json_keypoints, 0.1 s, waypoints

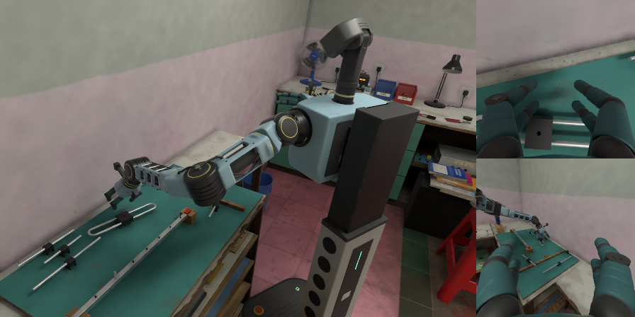R 386 -79 368, 19 98 -7, 98 -18 12, 112, tips 19 -66 131, 19 66 131, -19 66 131, -19 -66 131. L 442 609 74, 54 15 -83, 27 -96 0, 53, tips 19 35 131, 19 -34 131, -19 -34 131, -19 34 131. Base. Camera -584 862 804, 71 -53 -47, -56 -83 9
{"right": {"points": [363.2, -196.4, 376.9, 321.3, -67.1, 360.6, 450.0, -90.6, 376.0], "thumb": [18.6, -65.8, 131.2], "index": [18.6, 65.7, 131.2], "middle": [-18.6, 65.7, 131.2], "ring": [-18.6, -65.7, 131.2]}, "left": {"points": [376.8, 591.0, 173.1, 451.4, 573.7, 73.8, 431.6, 643.7, 73.4], "thumb": [18.6, 34.6, 131.0], "index": [18.6, -34.4, 131.0], "middle": [-18.6, -34.4, 131.0], "ring": [-18.6, 34.2, 131.2]}, "base": [0.0, 0.0, 0.000]}

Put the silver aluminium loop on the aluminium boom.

{"right": {"points": [362.4, -196.9, 376.7, 320.6, -67.6, 360.5, 449.2, -91.1, 376.1]}, "left": {"points": [358.5, 595.2, 190.5, 433.0, 578.0, 91.2, 413.3, 647.9, 90.8], "thumb": [18.6, 34.9, 131.0], "index": [18.6, -34.2, 131.3], "middle": [-18.6, -34.2, 131.3], "ring": [-18.6, 34.2, 131.3]}, "base": [-0.1, 0.0, 0.000]}
